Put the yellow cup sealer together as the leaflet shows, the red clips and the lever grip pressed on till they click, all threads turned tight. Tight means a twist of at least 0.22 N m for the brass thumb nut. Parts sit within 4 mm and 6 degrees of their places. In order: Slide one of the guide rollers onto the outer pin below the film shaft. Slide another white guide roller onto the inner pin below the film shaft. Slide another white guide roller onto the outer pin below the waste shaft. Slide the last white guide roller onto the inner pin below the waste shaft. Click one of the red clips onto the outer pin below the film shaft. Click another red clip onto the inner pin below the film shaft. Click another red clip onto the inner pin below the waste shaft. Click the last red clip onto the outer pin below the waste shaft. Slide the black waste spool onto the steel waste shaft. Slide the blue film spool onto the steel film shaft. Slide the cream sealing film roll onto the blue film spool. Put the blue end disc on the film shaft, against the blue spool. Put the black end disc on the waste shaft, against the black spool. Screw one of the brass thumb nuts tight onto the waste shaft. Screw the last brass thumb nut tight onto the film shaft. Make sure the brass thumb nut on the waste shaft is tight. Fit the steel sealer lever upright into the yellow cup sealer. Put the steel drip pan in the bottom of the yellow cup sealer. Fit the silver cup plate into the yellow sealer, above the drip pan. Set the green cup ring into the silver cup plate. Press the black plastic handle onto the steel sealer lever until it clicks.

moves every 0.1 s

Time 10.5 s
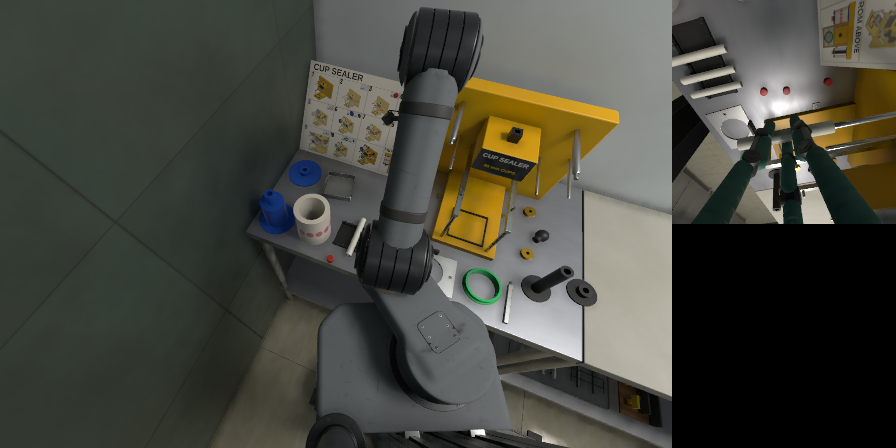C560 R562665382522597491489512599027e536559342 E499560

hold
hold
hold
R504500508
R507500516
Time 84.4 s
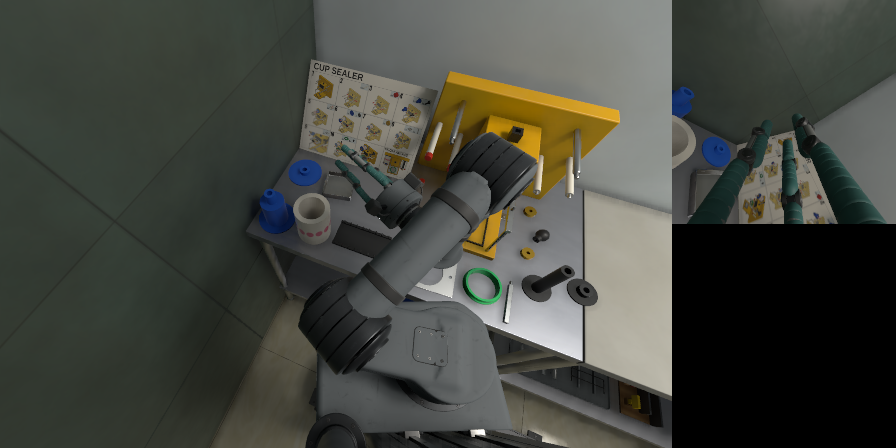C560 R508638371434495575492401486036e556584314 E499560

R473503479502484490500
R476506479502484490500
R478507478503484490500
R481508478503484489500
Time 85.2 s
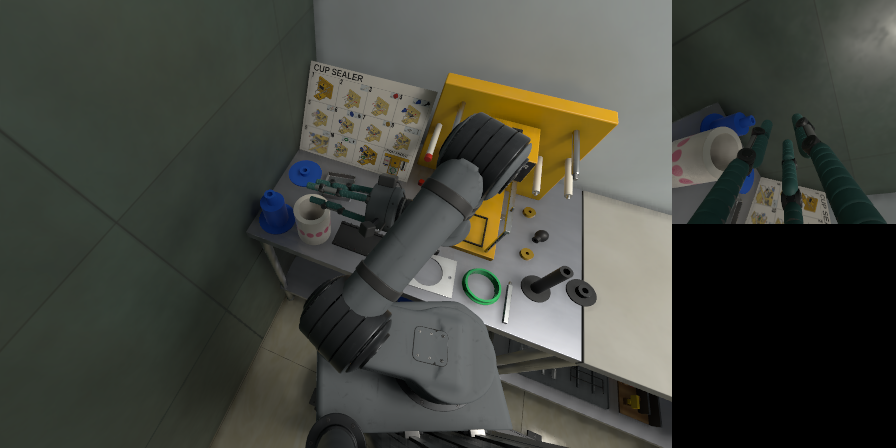C560 R492646352409517537471409470036e551577315 E499560

R496517480503486488500
R500518481503486487500
R503519483504486487500
R506520485504486487500
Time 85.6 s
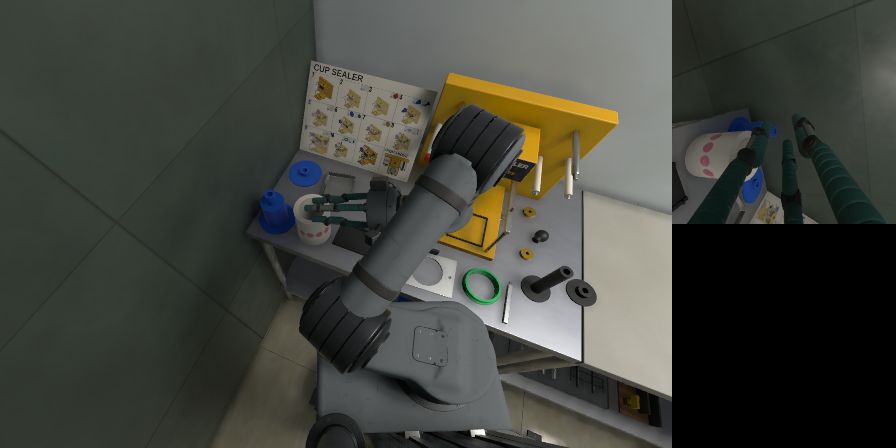C560 R491654343407533519462418458036e548575316 E499560

R509521487503487487500
R511521488503487487500
R514522489504487487500
R516522492505487486500
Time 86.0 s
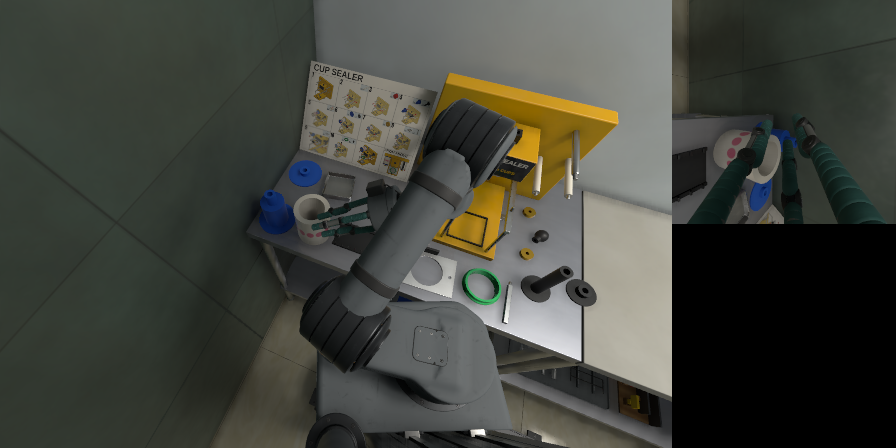C560 R496664338413550503457428445036e545574317 E499560

R519522495505487486500
R521521497505488486500
R524521499505488486500
R526521501505488486500e493501501
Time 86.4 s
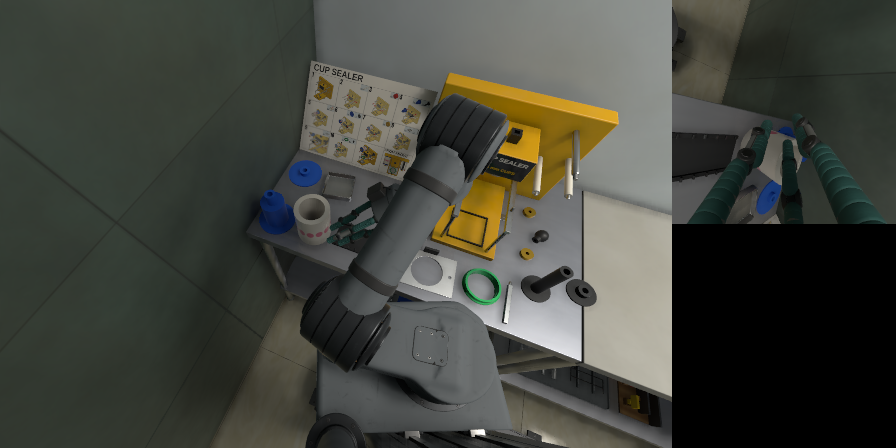C560 R505673336426567492455442432036e543573319 E499560

R528521505505488486500
R529519507506488486500
R531518510506488486500
R532517513506489486500
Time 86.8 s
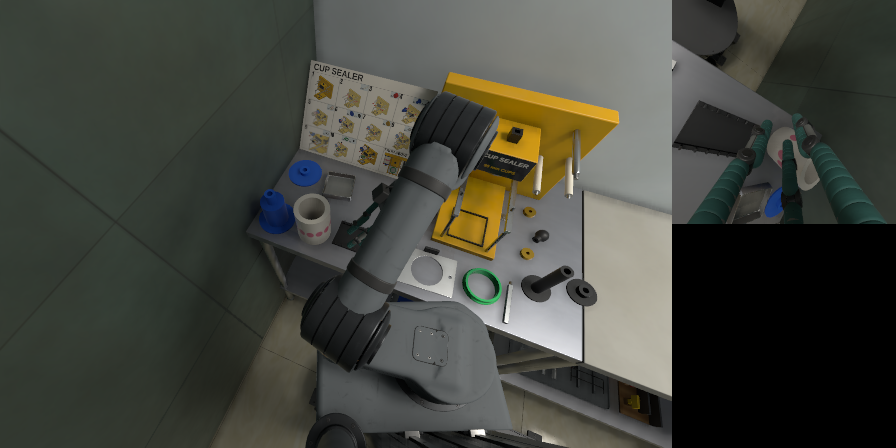C560 R518681339443581486459457419036e541574321 E499560

R533516516506489485500
R534515518507489485500
R535513521507489486500
R535511524507489486500
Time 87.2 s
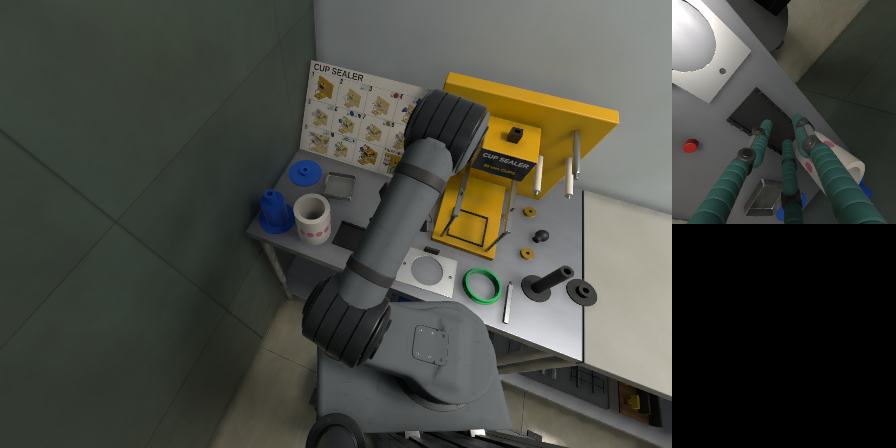C560 R533688347464592487466474410036e540575324 E499560

R535511527508489486500
R535510529508489486500e496508505
R535508533508489486500e496510507
R535508536508489486500e497512509
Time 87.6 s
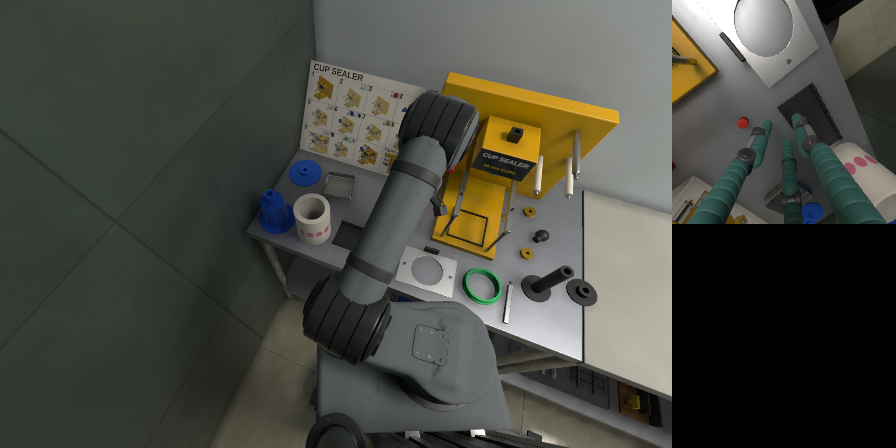C560 R548691360485599493478490403036e539578328 E499560

R530511533507491488500e499512511
R520517523505494491500e499513509
R511518512503497495500e501514507
R504514504502499498500e501510502
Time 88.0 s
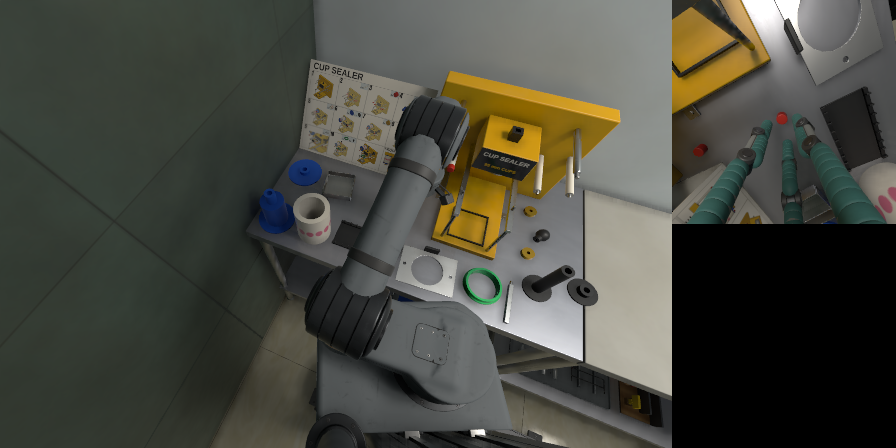C560 R558697370499600499487499401036e539584333 E499560

R500508500
R499503499
hold
hold
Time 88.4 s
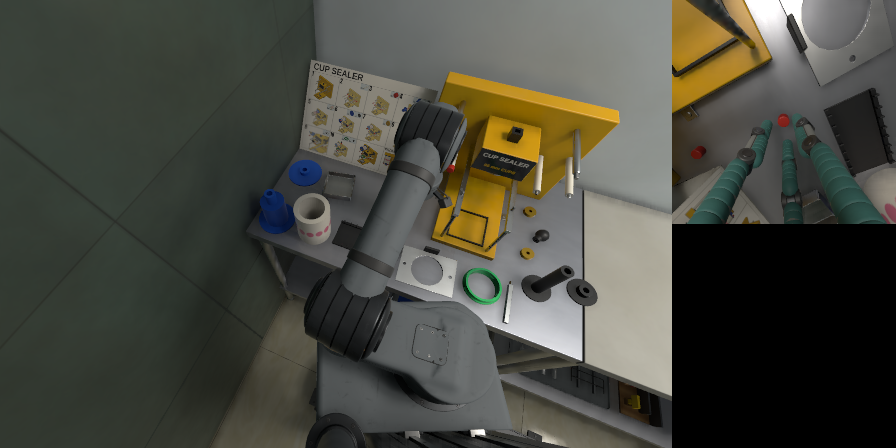C560 R558700371499600500488500401036e539586333 E499560

hold
R500509500
R500517500499501499500
R500519501
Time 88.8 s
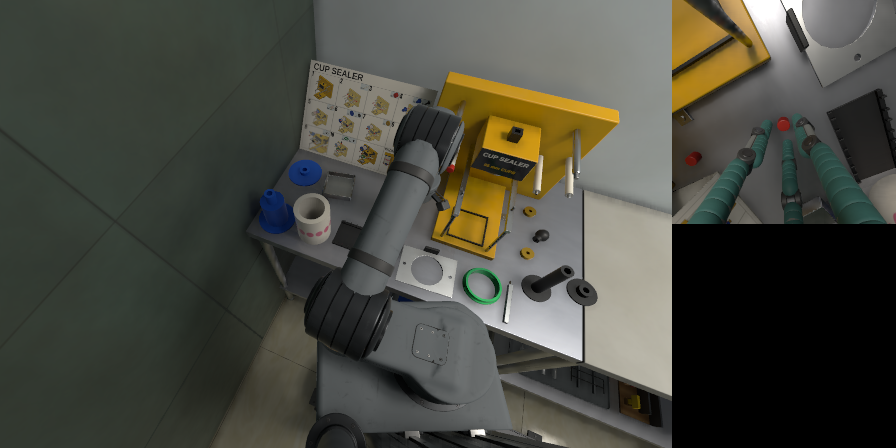C560 R558705371500600499487499401036e540588334 E499560

R499516501500500500500
R499512500
R500508499
R500505500
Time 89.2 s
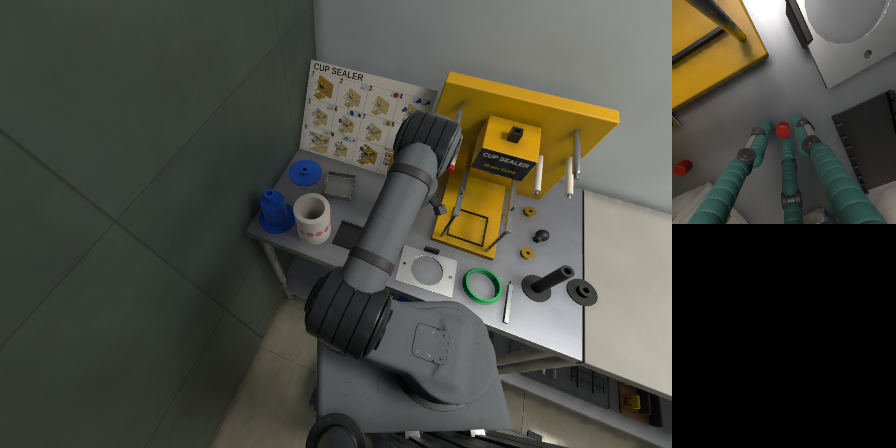C560 R558709371500600500487500401036e540592336 E499560

hold
hold
R500499500500500500465
hold
hold
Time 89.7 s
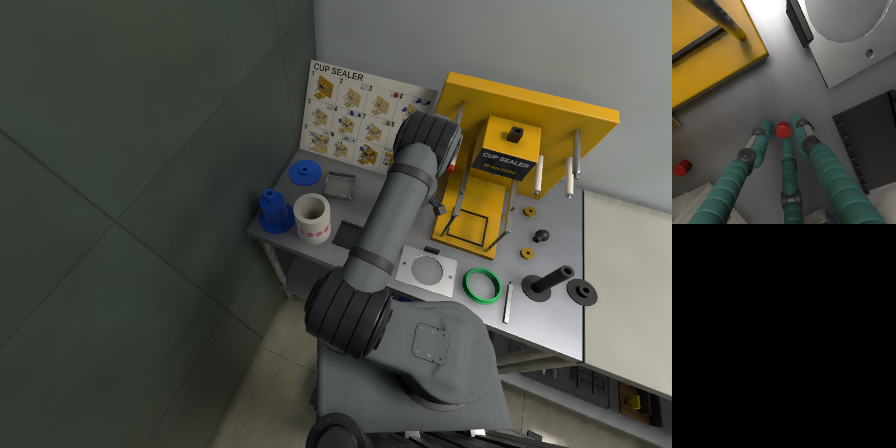C560 R558709371500600500487500401032e540593336 E499560

hold
hold
hold
hold
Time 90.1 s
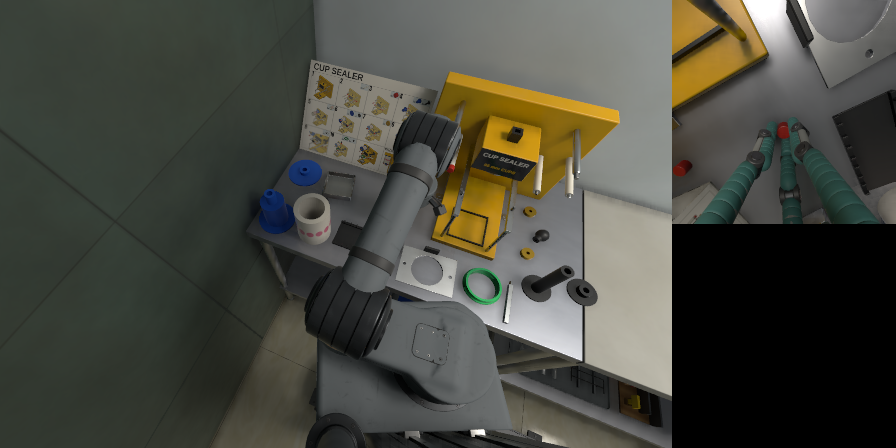C560 R558709371500600500487500401020e540593336 E499560

hold
hold
hold
R500484500
R500468498
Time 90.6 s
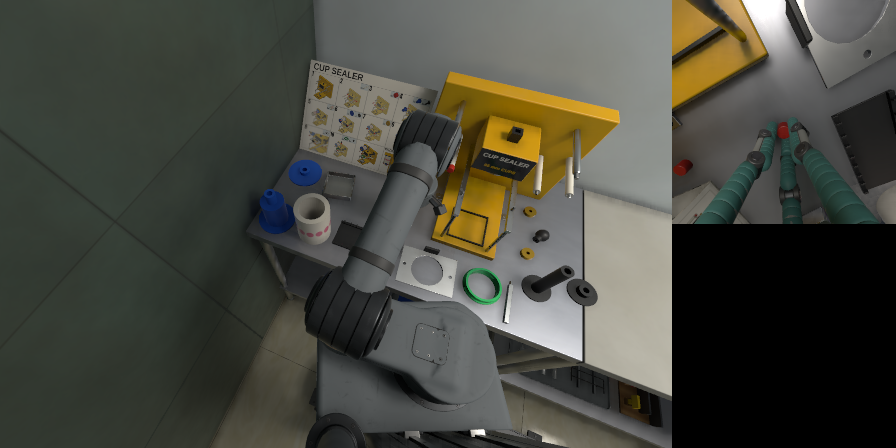C560 R558707371500600500487500401019e540591335 E499560

R496458489
R492458481
R491465479e489471475
R492477481e491480479
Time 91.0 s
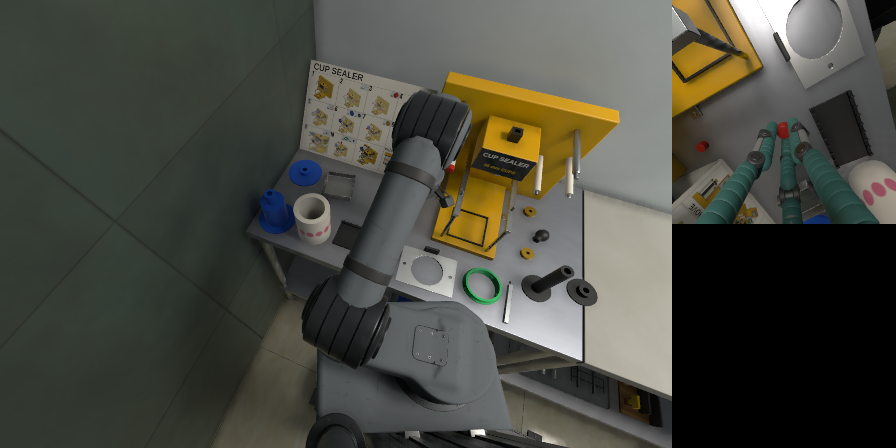C560 R555690365500600501487501401019e536577326 E499560

R495489489
R499497496
hold
R500500501
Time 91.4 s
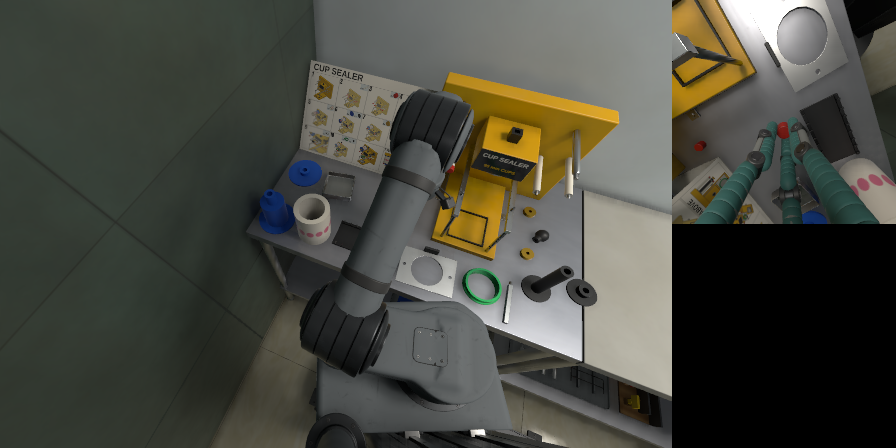C560 R554687361500600500487500401019e535574323 E499560

hold
R500500499
R501501497500502499500
R501502494499506499500
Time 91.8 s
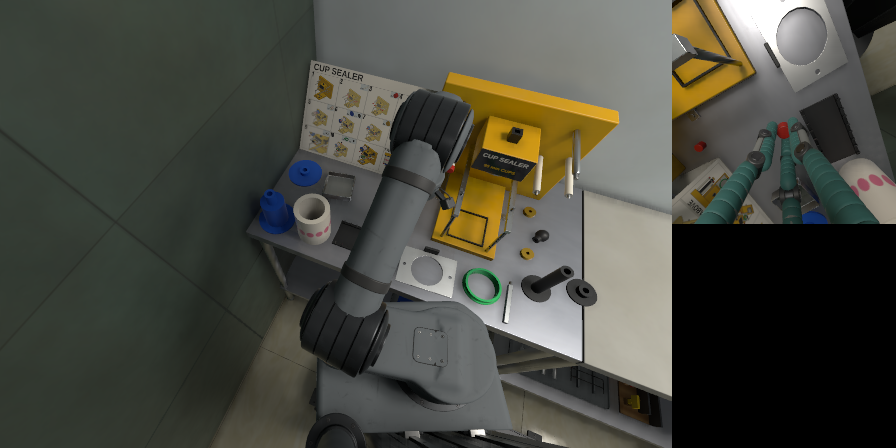C560 R554688361500600500486500401019e535574323 E499560

R501503490498508499500
R501504487497510498500
R502505485496514498500
R501505483495517498500
